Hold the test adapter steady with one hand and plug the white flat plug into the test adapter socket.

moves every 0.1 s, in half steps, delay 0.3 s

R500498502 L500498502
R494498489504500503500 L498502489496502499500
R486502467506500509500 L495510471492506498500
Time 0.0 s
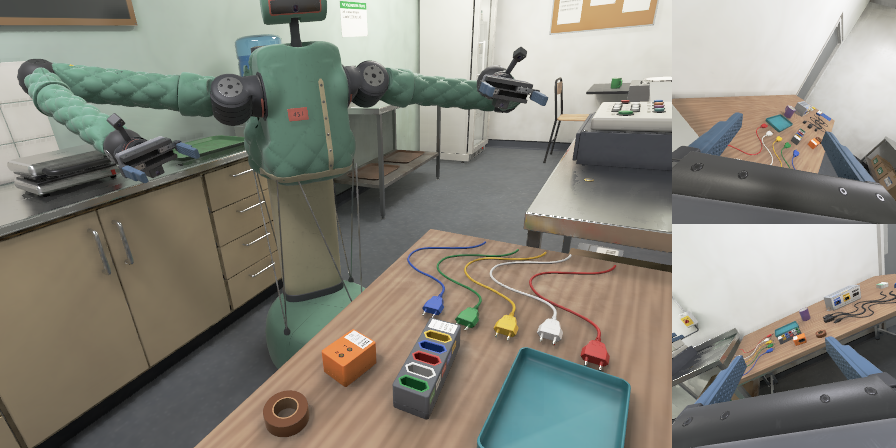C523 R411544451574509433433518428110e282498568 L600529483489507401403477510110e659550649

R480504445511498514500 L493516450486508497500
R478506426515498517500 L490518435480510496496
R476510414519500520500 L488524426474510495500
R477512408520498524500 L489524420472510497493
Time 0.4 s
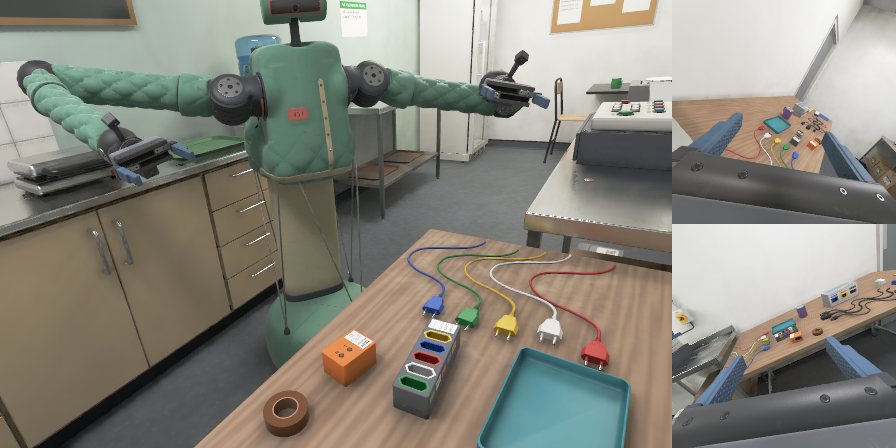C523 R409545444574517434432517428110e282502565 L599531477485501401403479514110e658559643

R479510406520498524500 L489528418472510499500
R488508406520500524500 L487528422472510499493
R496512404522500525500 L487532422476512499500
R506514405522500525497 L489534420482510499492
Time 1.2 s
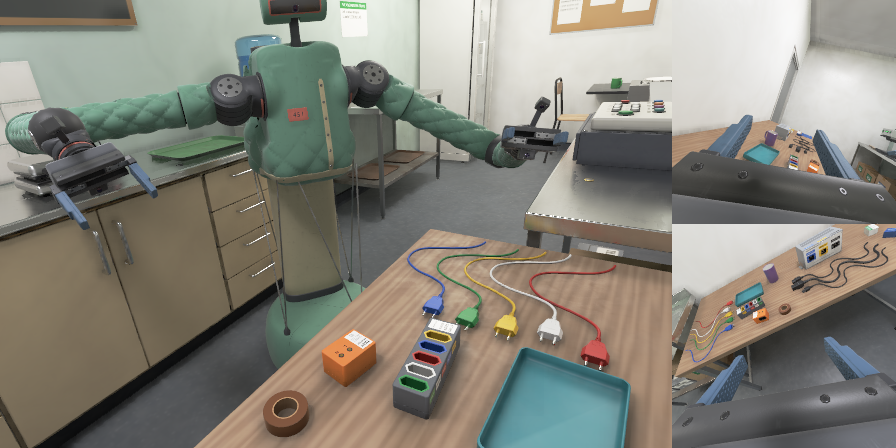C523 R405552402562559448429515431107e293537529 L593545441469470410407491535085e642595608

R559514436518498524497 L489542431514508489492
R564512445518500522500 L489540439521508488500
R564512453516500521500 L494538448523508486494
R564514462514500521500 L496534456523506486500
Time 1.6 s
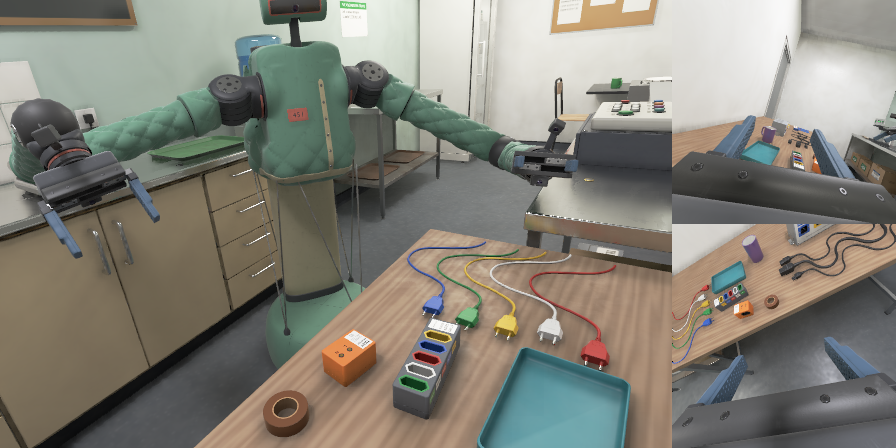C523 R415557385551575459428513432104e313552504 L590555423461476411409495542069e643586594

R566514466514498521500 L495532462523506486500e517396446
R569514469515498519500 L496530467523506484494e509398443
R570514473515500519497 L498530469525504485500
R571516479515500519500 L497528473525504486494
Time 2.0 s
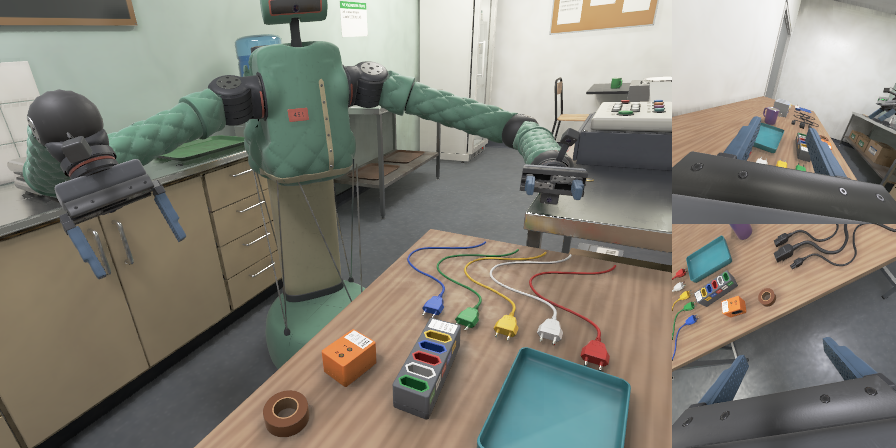C523 R429561375539587470427510433104e333554486 L588564412454494411411497546063e649565583

R575516482516498521500 L495526475523504484500
R576518484516498521495 L495530475523506484495e480400433
R584520486518498522500 L493530474528506483500
R586524488518500524500 L494534477530506483500
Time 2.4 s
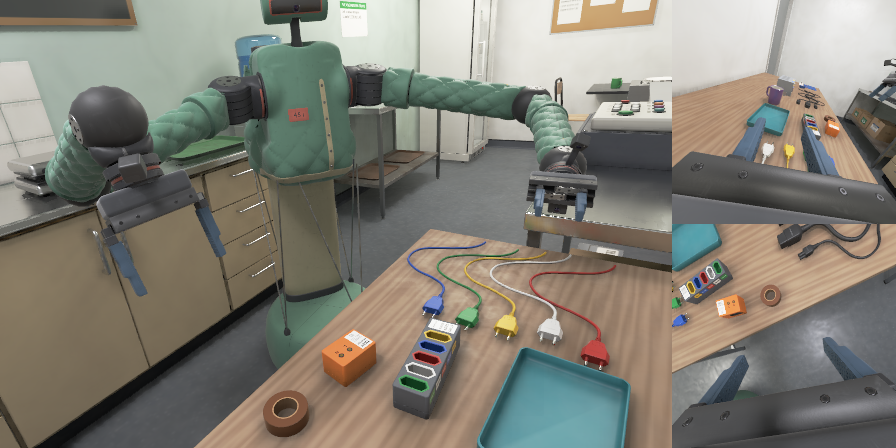C523 R444565369526595482426507433104e353552473 L587571405452514414413498549051e650541574

R593524493520498524500 L494528477528506481500
R590526497520498524500 L496536479528504481500
R592528499520498524500 L494532480528504479500
R591532503520498524500 L493534482528506479500
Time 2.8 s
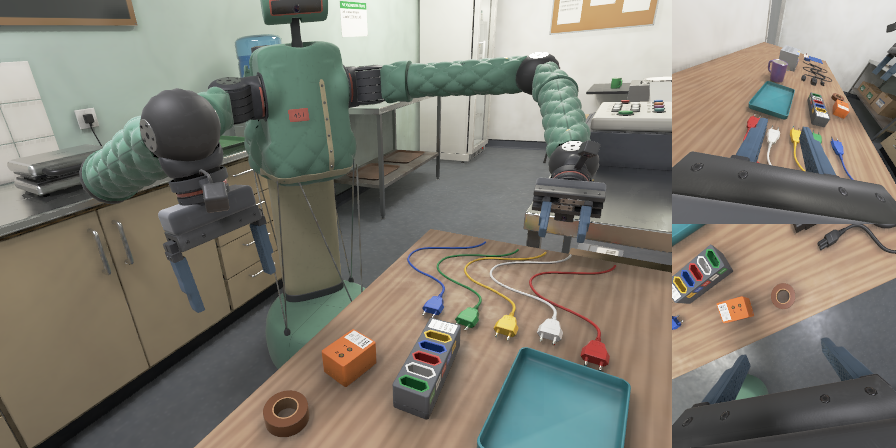C523 R466572366507600499426505433099e378547462 L586579399451540422415499553046e643517561

R584534506518498524500 L495532485528506481500
R584540510518498524500 L494534487528504481500e420462417
R573544510513500517500 L494534487522504482500e434494428
R555546509506500509500 L494538487514502489500e454530440
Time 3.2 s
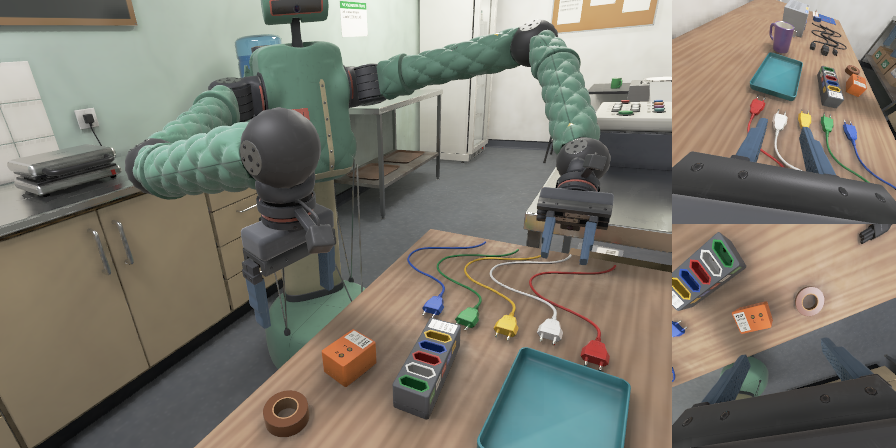C523 R483579366491599512426502433099e407542457 L585587395454559433417499556046e630498546

R535542509 L490536488509500494500e472552454
R517536509 L492530490e486562467
R503522507 L495518495e492554478
R499508504
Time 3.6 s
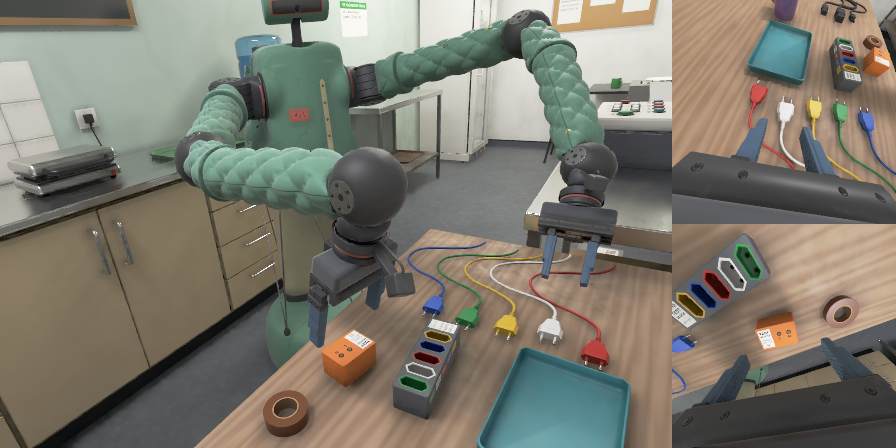C523 R496589367482596519426500432099e427543458 L584595391459570442418500557046e622497537

hold
R497496504
hold
hold
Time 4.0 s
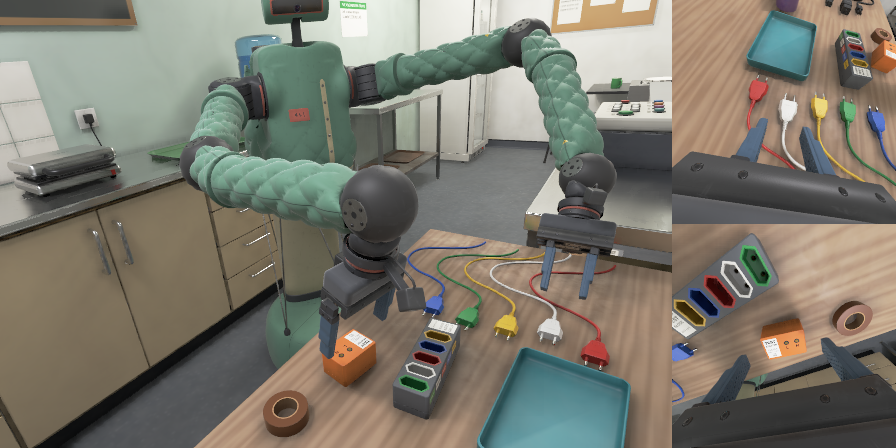C523 R497592368482597519426500432099e427544458 L584598390459571442418500557046e622500537

hold
L495494503
hold
hold
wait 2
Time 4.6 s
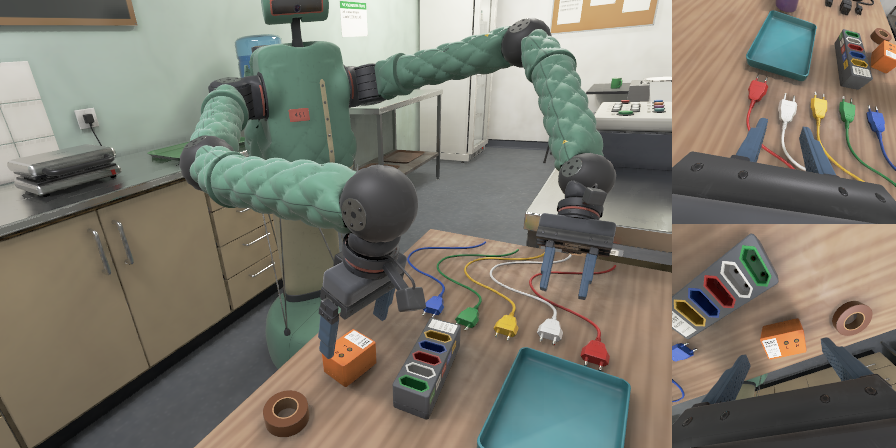C523 R497592368482597519426500432099e427544458 L584598390459571442418500557046e622500536

R497512506500500500495 L492504498500502500491
R495526507500500500489 L487512493500502500480
R495532507 L487520491
R495532507500502498500 L487520491
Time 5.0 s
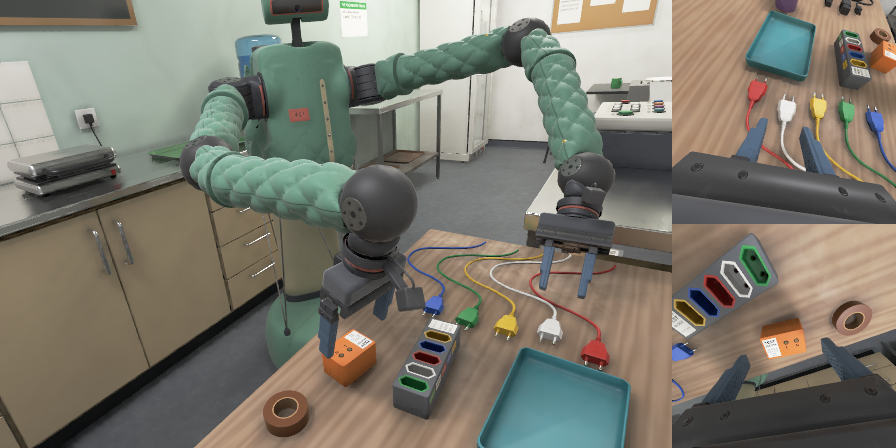C523 R497593368482597519426499432098e427545458 L583598390459571442418500558046e622501536

R495534507 L489520494498502498500
R495536507 L489522494
R497528507 L493520497
R497520506 L496514497
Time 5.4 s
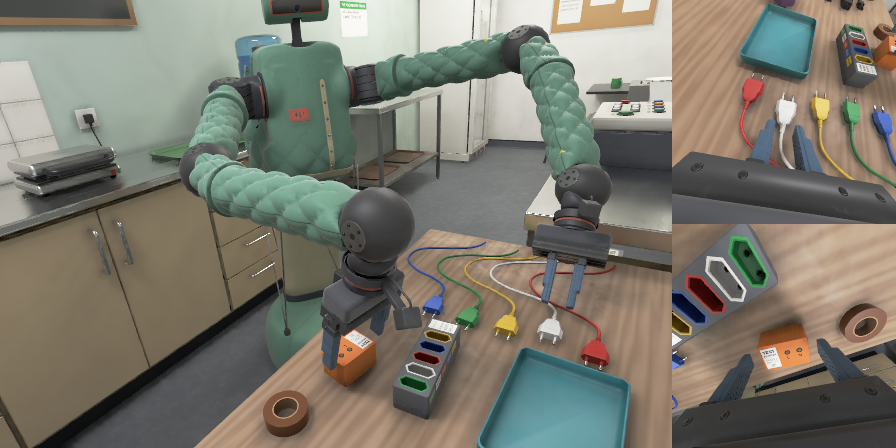C523 R496601369483597519426500433088e426549459 L581604388459571443419500558026e620505533

R497510504 L498506500
R499504504
R499500504
R499498504500500500460 L498496502500500500474
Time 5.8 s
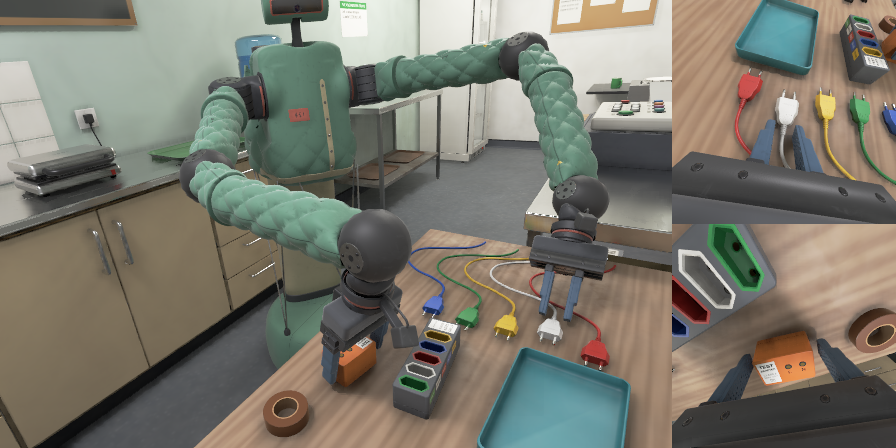C523 R496607369483597519426500433088e425552459 L580608387459571443419501559026e619508532

R497498504500500500460
R497498504500500500460
R497498504500500500460
R497498504500500500490
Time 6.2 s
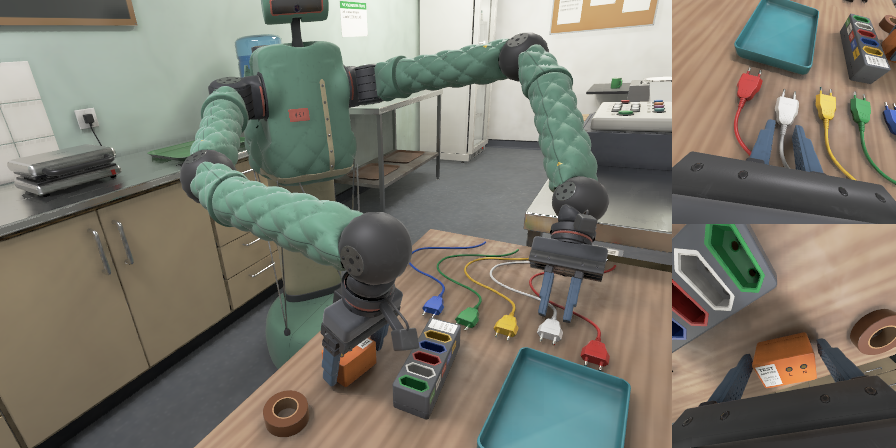C523 R496607369483597519426500433071e426552459 L580608387459571443419500559013e619509532

R497498504500500498490
R497498504500500498490
L496496501
hold
L498496502
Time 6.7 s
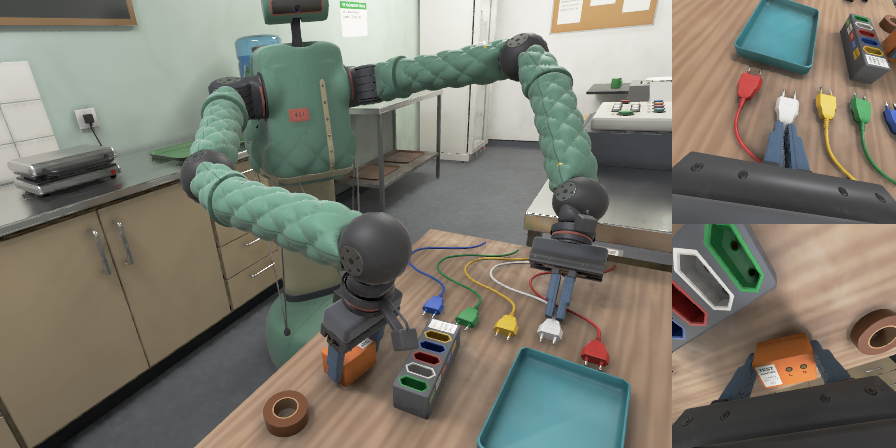C523 R496607369483597519426500433070e425552459 L580608387459571443419500559005e619509532

R499498504
R499498504500500500500
hold
hold
hold
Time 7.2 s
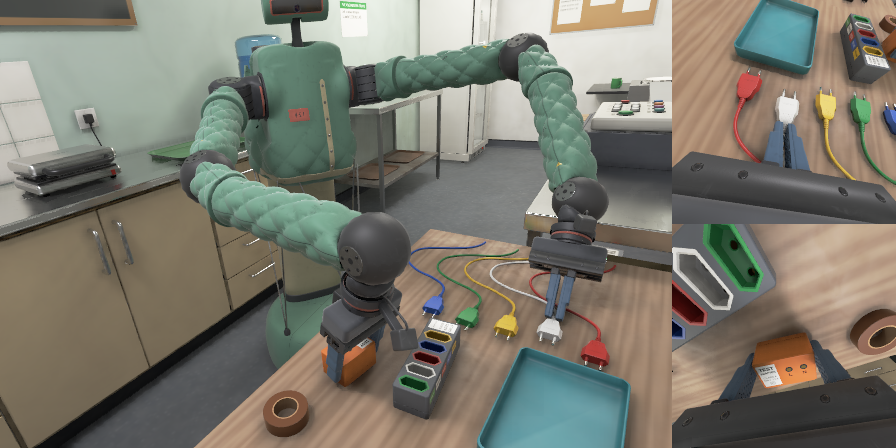C523 R496607369483597519426500433070e426552459 L580608387459571443419500559005e619509532

hold
hold
L499496504
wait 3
R497490504 L496478501
R497484504 L493460503
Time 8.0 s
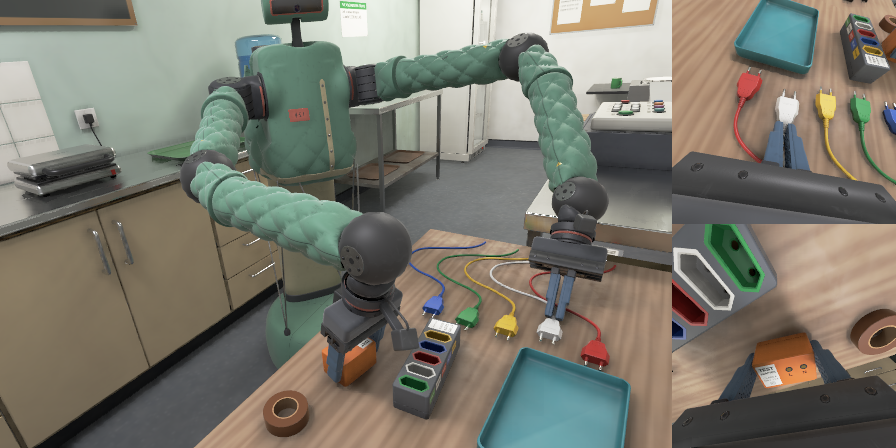C523 R496607369483597519426500433070e426552459 L580608387459571443419500559005e619509532

R497478504500508500500 L489448506500498500500
R497480504500516500500 L480442508500496500500
R498486502500522498500 L460440515500494500500
R496494501500526498500 L446446518500492498500e463448481
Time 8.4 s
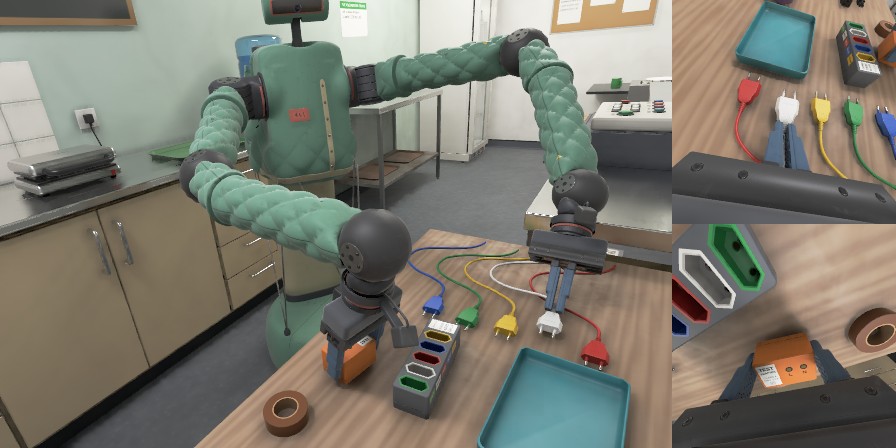C523 R496605369483597520424500435070e425551459 L579602388459571442419500558005e619504533

R496498501500530500500 L433460520500492498500e454450475
R494498501500534500500 L425472520500492500500e450458472
R495498503500534500500 L422484524500494500500
R495496503500534500500 L424492524500494498500
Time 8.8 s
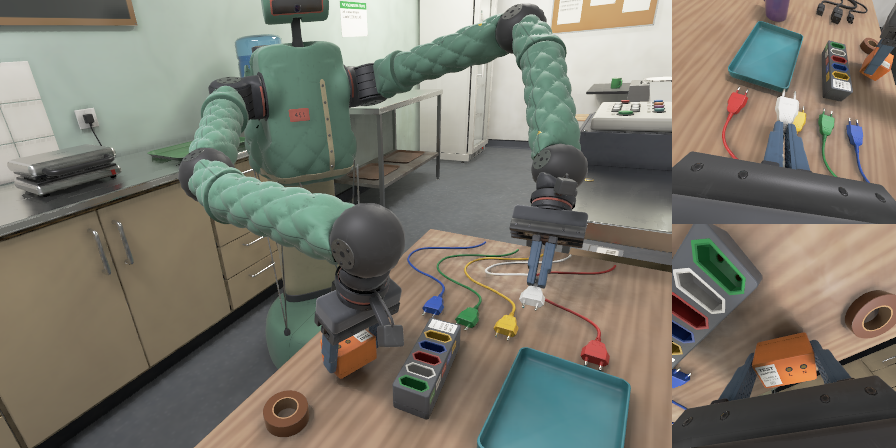C523 R495604369488597523411500454070e425551459 L567591392463571440415501553005e614488533

R497496504500534500500 L422498522502492500500
R498496502500532500500 L423500520500492500500
R497496504500524500500 L442502513
R497494504500514500500 L464502509500498500500
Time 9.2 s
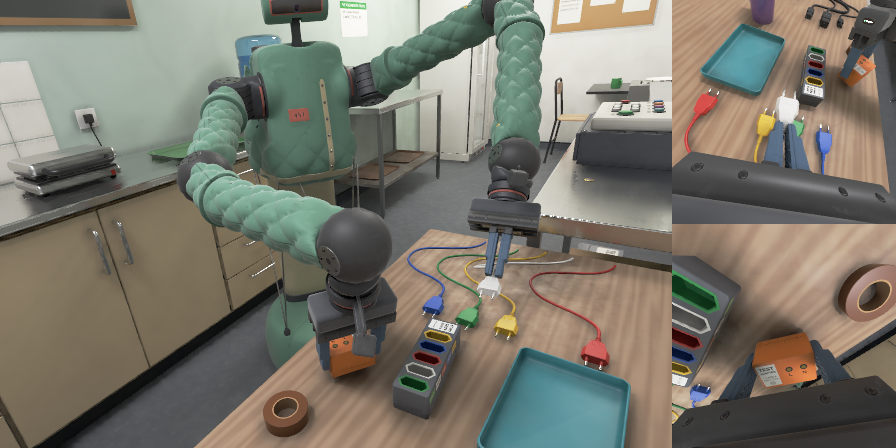C523 R495604369494597525403500475070e424552459 L552590396466571438413500549005e602475529

R499496504500512500500 L476502508500498500500e486522479
R501496504500512500500 L478500508500496500500e491524482
R499496504500510500500 L476500508e489524482
R497496504500510500500 L474500507500498500500e491526482
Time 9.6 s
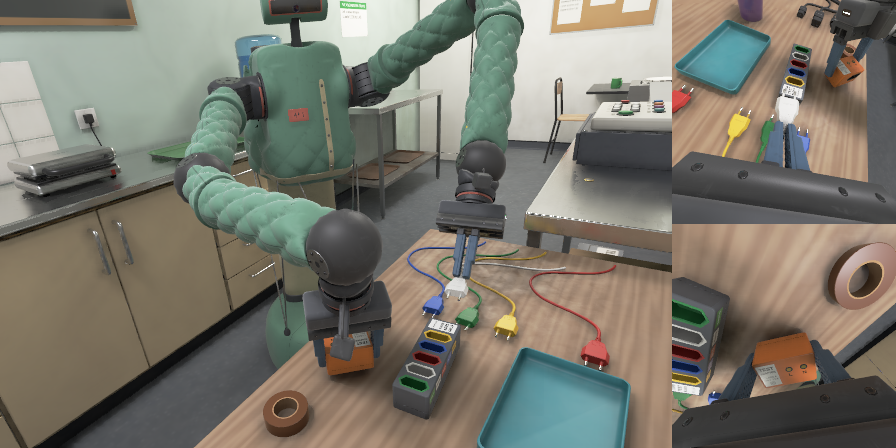C523 R494604369497596526401500489070e422553459 L543591397468571437411501546005e594470526

R497496504500510500500 L474502507500498500500e498532481
R499496504500510500500 L471502511500498500500e511540486
R501496504500510500500 L471504515502498500500e521548488
R501496504500508500500 L475508515e540562491
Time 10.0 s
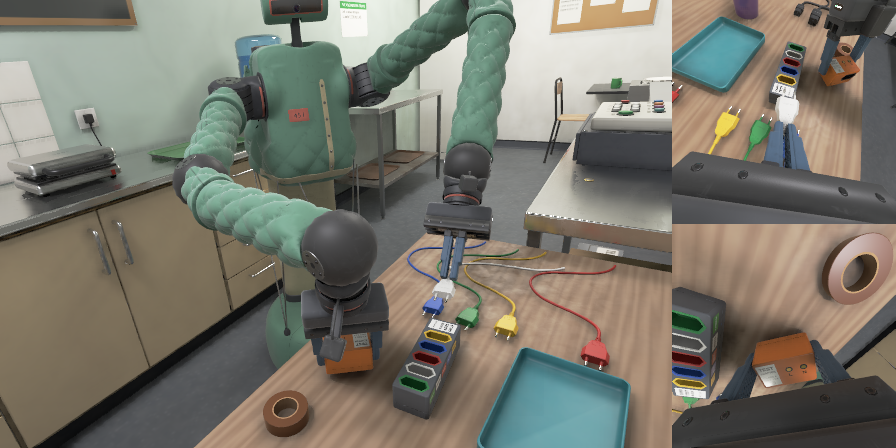C523 R494604368499597526400500497070e421554459 L538592399469571437411501545005e589468524

R501496504500508500500 L475506512498496502500e550570493
R501496504500508500500 L482506511498496502500e538564491
R501496504500508500500 L484508511500498502500e505540485
R499494504500512500500 L468502508498498500500
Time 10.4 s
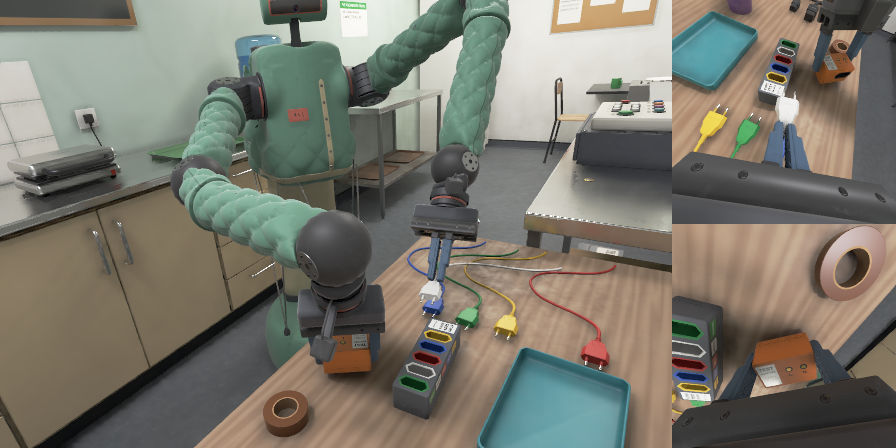C523 R493604368501597526400500504070e420554459 L532592399470571437410501543005e595474525

R495496505500522500500 L445510510498496500500e514574480
R495498503500530498500 L427518510500494500500e515600474
R498500502500530498500 L424522506500492500500e496596467
R499502504500526500500 L424522502498492500500e473574460
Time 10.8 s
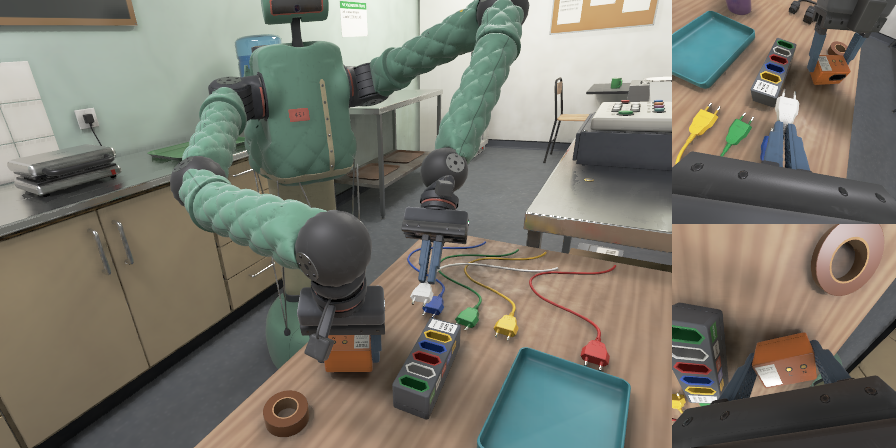C523 R493603369504597526402500517070e419555459 L524595400472571435408500540005e602486525

R499506506500518500500 L425522496e455554457
R499510504500512500500 L431520489e444542454
R499510504500506500500 L445518481e443534458
R502506502 L461514478
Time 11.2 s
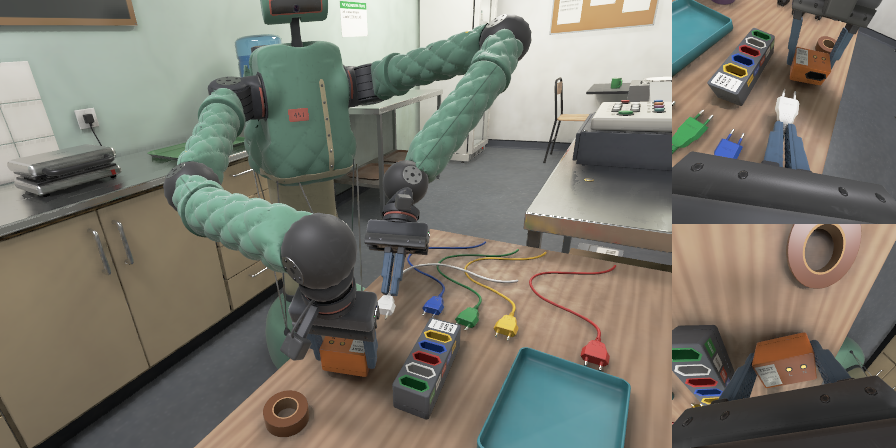C523 R493605369509596525406500533070e415558460 L509600400475571434407501536005e600500519

L479508482
R501498504 L490502486
L497500495
hold
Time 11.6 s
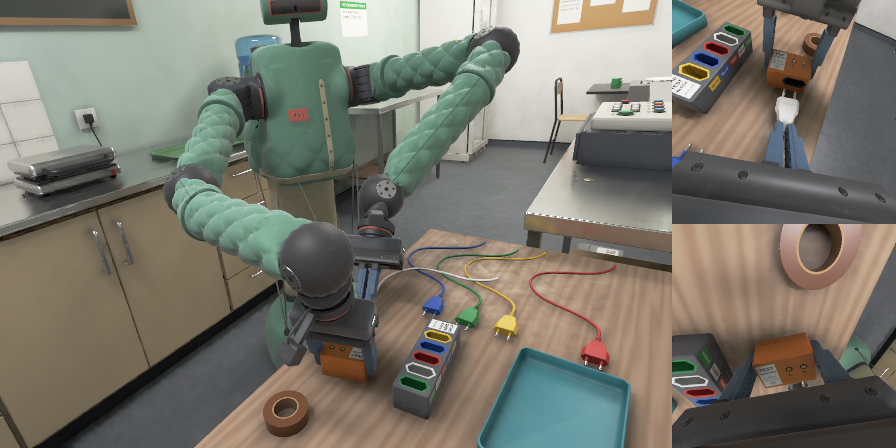C523 R493607368509596525407500536070e416559460 L500603395475571434407501536005e592504513

hold
hold
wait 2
L503498505
L505500505
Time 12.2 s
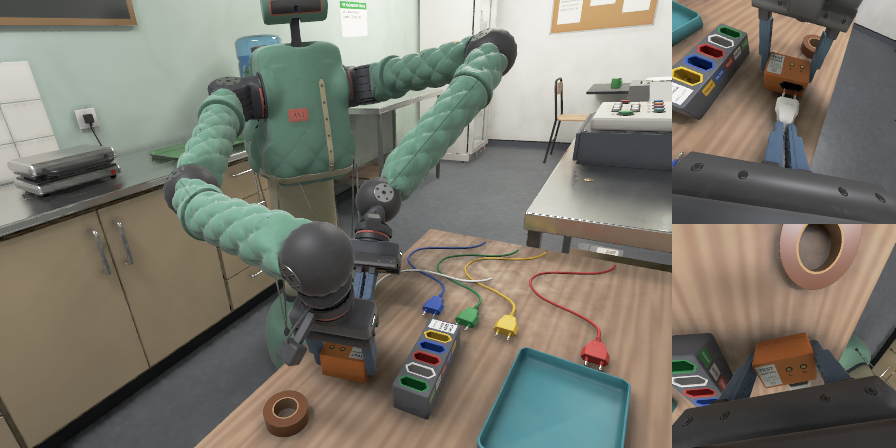C523 R493607369509596525407500536070e415559460 L499604394475571434407501536005e591505512

hold
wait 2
L498496502500498500500
L496496497
L495496495
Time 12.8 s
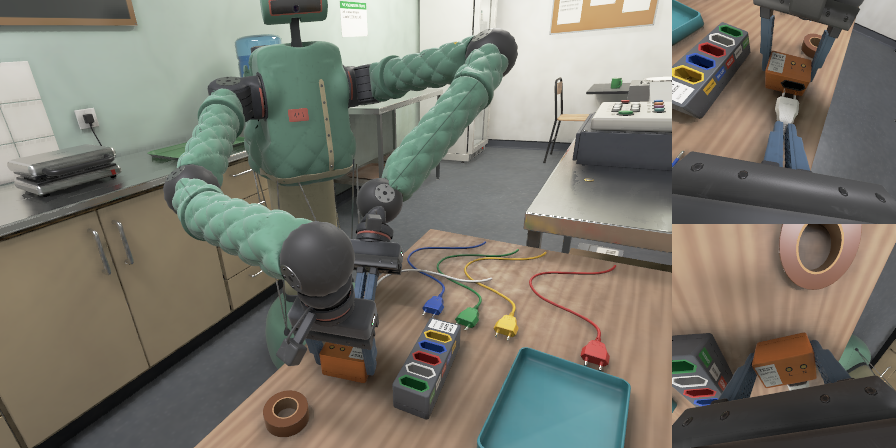C523 R493607369509596525407500536070e415559460 L500604394475571434407501536005e592505513

L495496495
L494496497
L495498495
L497498495
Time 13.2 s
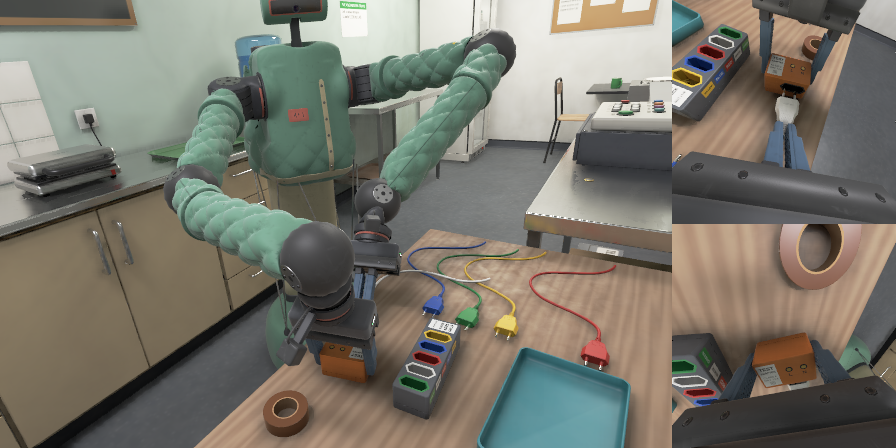C523 R493607369509596525407500536070e415559460 L499604392475571434407501536005e590505512

L497496495e476504487
L497496493
L497496493
L497498495
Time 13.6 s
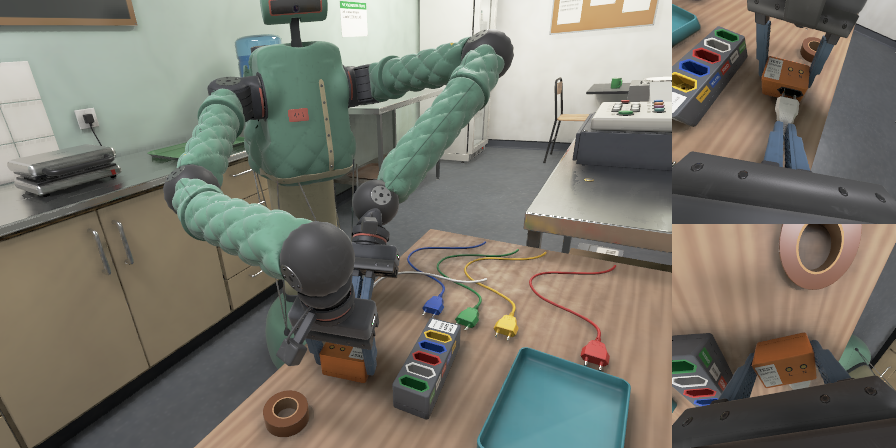C523 R493607369509596525407500536070e415559460 L498604390475571434407501536005e588505511

L497498493
L497498493
L497498493
L497498493
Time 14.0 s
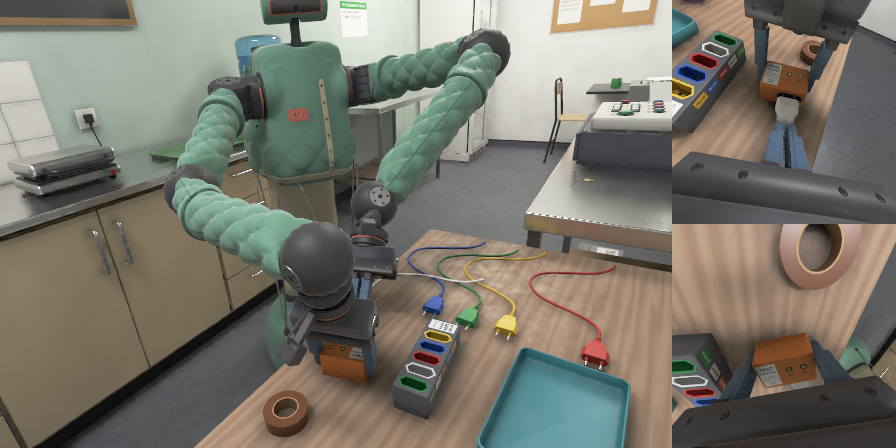C523 R493607369509596525407500536070e415559460 L497604388475571434407501536005e586505510

L497498493
L498498491
L496498489
L496498489
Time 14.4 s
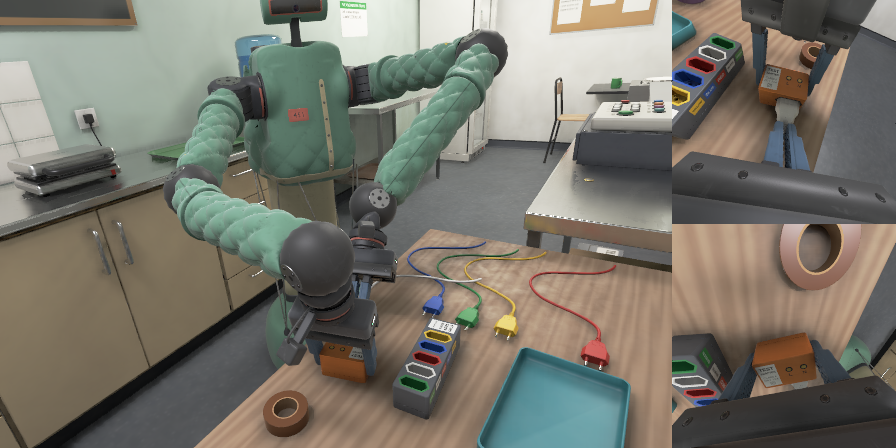C523 R493607368509597524407500536070e415559460 L496604386475571434407501536005e584505509

R504498509 L498498491
R506498513 L497498493
L498498491
R507498516 L498498489
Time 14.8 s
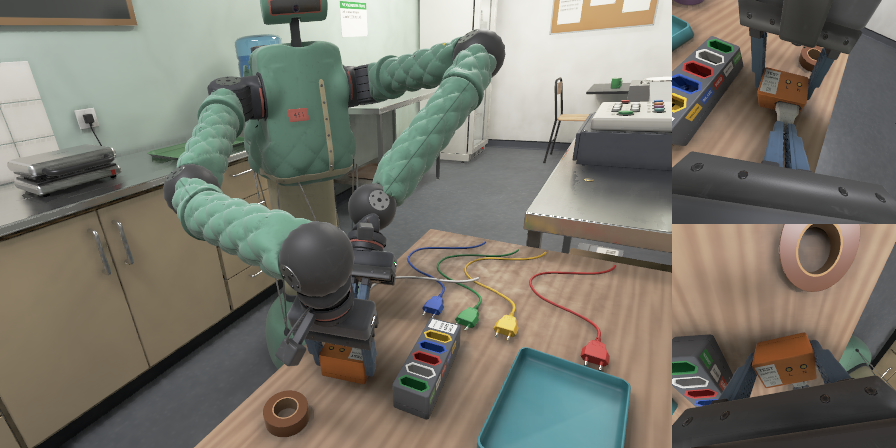C523 R493607368509597524407500536070e415559460 L496604385475571434407501536005e582505508

R507498518 L496498489
R499496504500500500500 L501496504498500500500
R500496502 L503498507498500502500
hold
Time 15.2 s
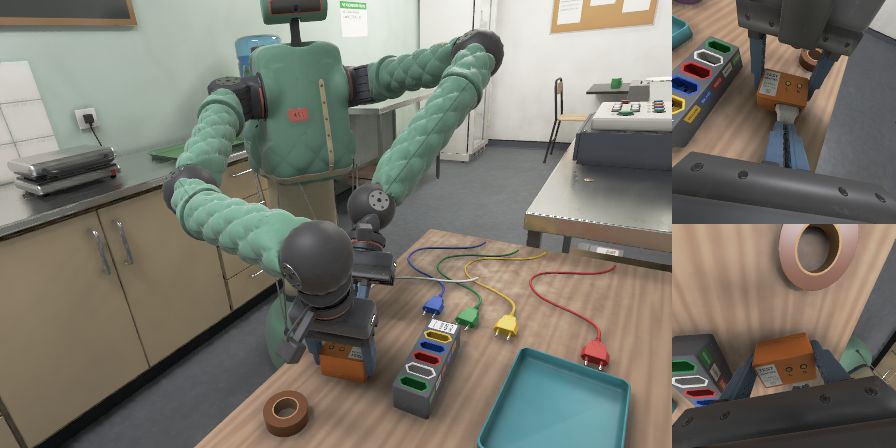C523 R493607369509597523407500536070e414559460 L495604384476572435407501536005e581505508

R500496502500500500500
L501498506
hold
R500498502
